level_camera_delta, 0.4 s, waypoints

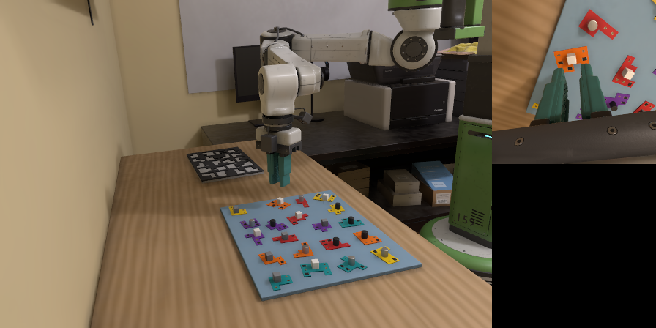R 59 331 869, 0 100 0, 76 0 -66, 18. Base. Camera 404, -2 32 95, 100 6 0

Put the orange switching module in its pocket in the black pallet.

R495546500500501499500 B500500500
